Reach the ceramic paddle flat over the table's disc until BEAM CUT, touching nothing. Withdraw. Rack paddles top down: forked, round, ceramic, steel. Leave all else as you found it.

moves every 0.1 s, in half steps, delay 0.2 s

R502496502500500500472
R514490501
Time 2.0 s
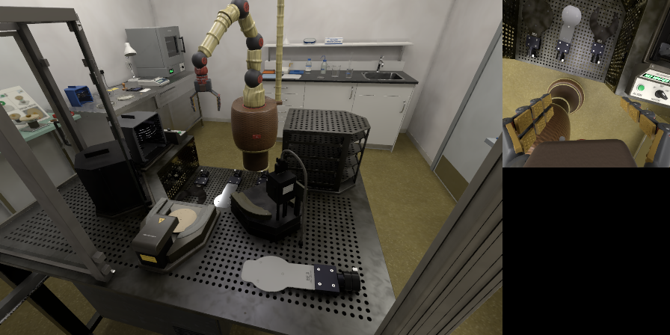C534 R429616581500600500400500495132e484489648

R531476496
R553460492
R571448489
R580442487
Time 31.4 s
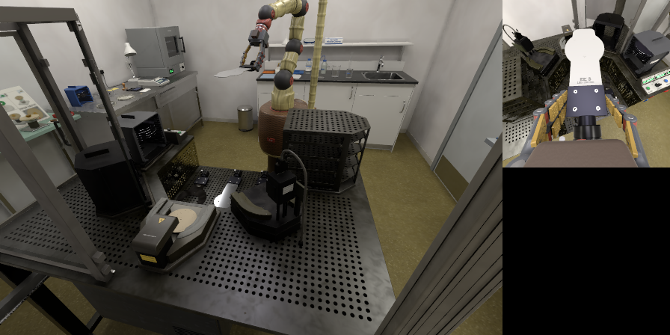C534 R495553561465578447417500555078e577491685

R485532473500496500500
R472556454502494500500
R468566445502494498500
R464576442500492498500
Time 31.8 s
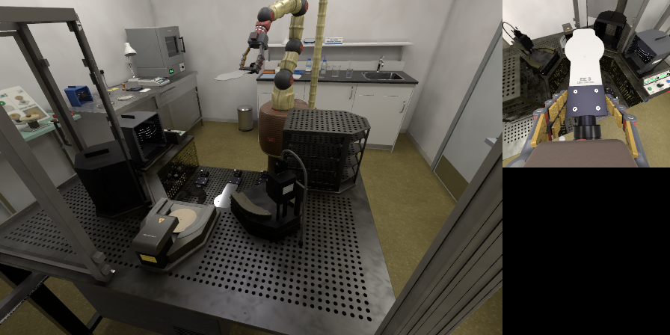C534 R494557559466578447416500554078e574490681

R462576442500492500500
R462576444500494502500
R462576444498494502500
R460576445498494502500
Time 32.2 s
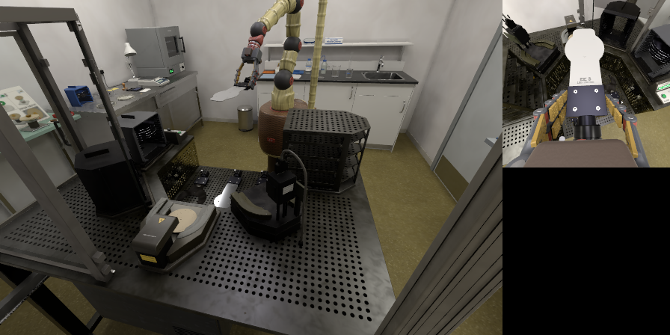C534 R487572547470580447413500549078e563485663

R457576447498496502500
R455576446498496502500
R455576446496496501500
R456574445495494503500
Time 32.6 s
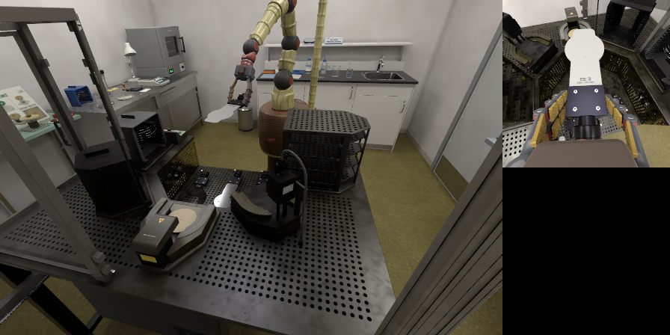C534 R477592532473580447411500545078e550485644

R458574445495494503500
R459572441495494503500
R459570437495492503500
R462568435496492501500
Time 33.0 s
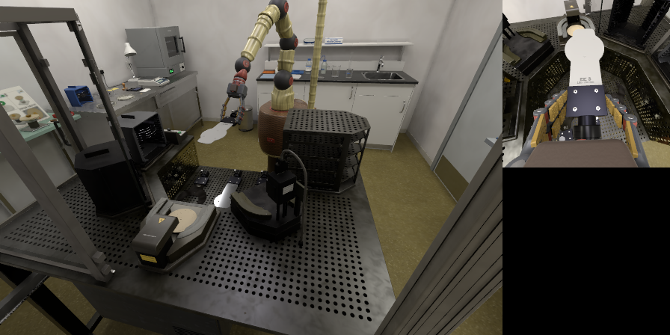C534 R469608521474579445409500542078e536493626

R462568435496492501500
R462566434493492503500
R464566432493490503500
R468562437496490501500
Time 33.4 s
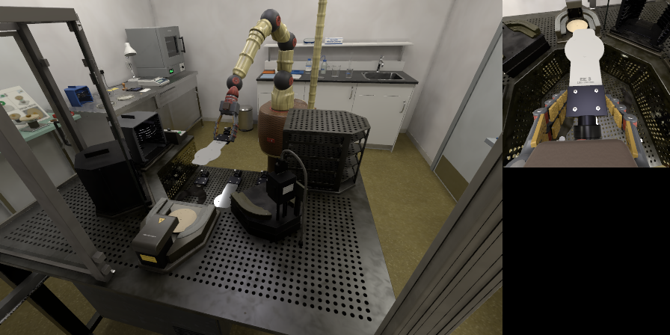C534 R459628505478579443407500536078e525508611

R469554439496492501500
R473538442495494503500
R478520445495496503500
R483502450496498501500
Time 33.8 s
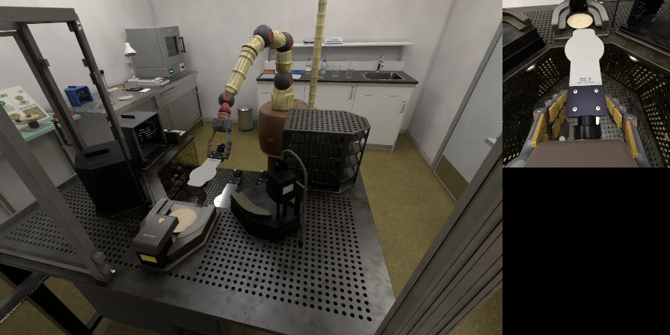C534 R451643491482578440404500529078e515525599

R490494457
R495490475
hold
hold
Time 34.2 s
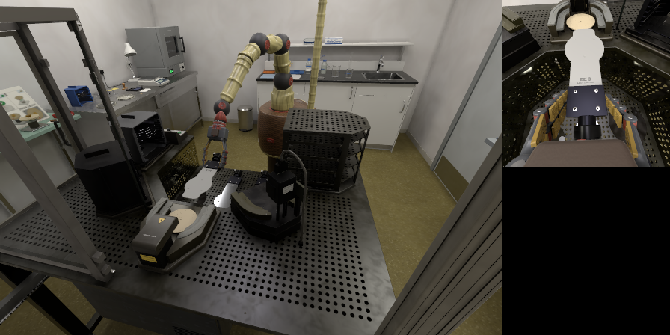C534 R447648480483578440404500527078e510531590

hold
hold
hold
hold
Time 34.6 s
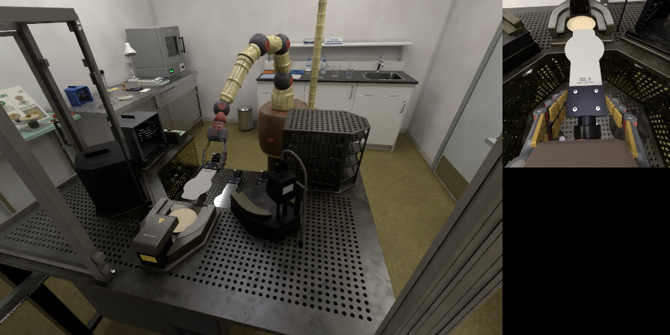C534 R447647478482577439404500527078e510531590

R498492500
hold
hold
R501492504
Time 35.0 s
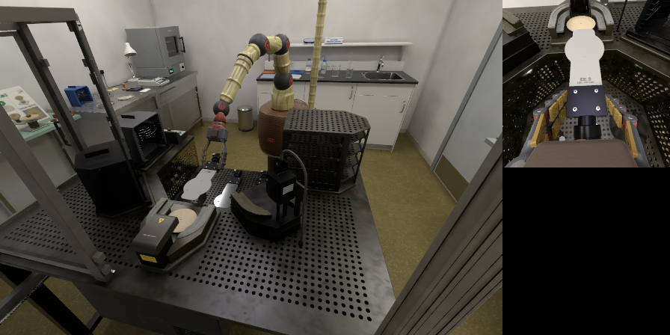C534 R447648478482577439404500527078e510532589

hold
hold
hold
hold
hold
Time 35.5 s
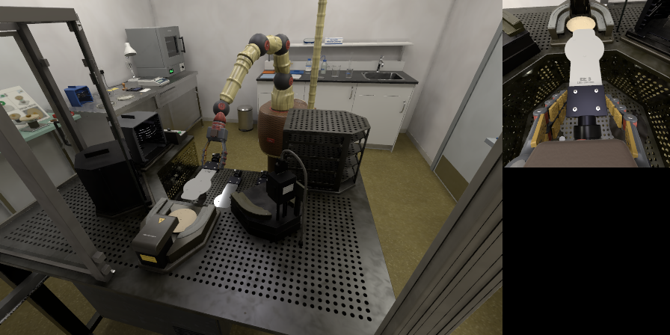C534 R447648478482577439404500527078e510532589

hold
hold
R501492506
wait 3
R500492480498498500500
R497492453
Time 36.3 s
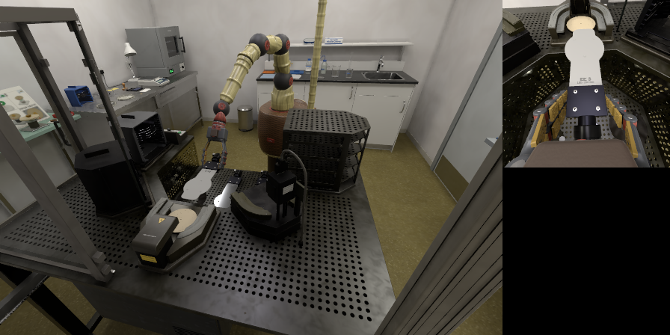C534 R447647478482577439404500527078e510532590

R491492431
R486494424
R483490419496498499500
R481488419
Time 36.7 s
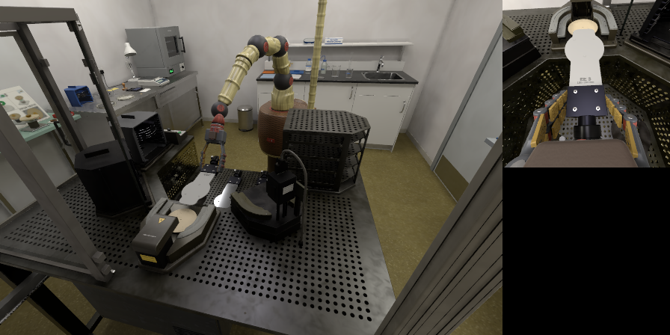C534 R446647471483578439404500526078e507534583

R480486423
R482488427
R484488438
R487488451
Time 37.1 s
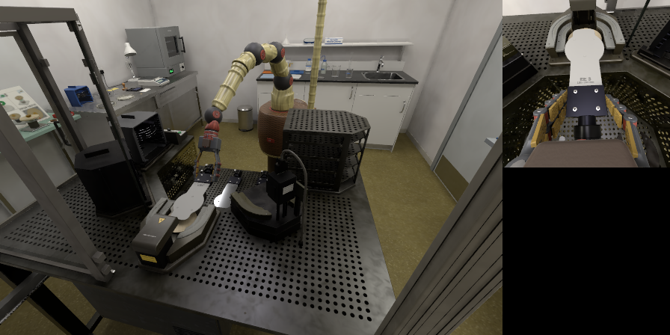C534 R441648451485578440403501525078e503541571

R489488461
R492486468
R495490483
hold
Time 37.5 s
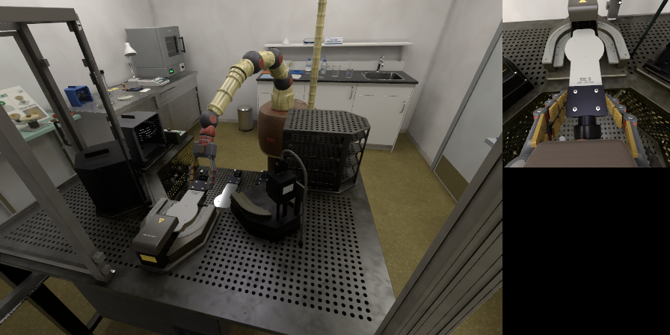C534 R438647439485578439403501526078e500549564

hold
hold
hold
hold
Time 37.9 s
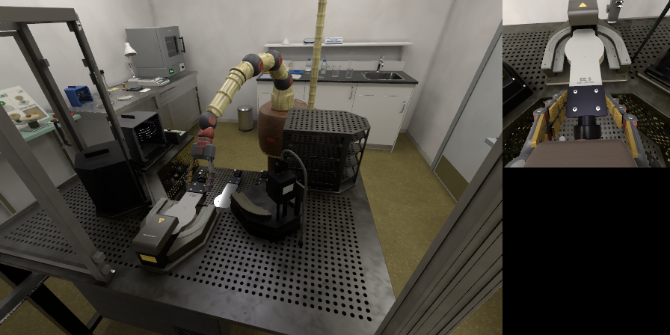C534 R437647436484577439403501526078e500551562

hold
hold
hold
hold
hold
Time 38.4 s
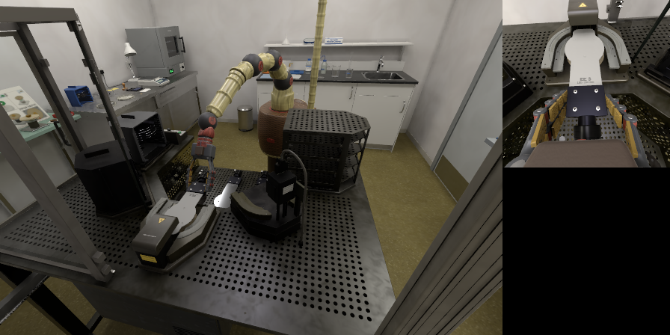C534 R437647436484577439403501526078e500551562

hold
R500492508
R507492528
R514492554
R518488575
R522490588
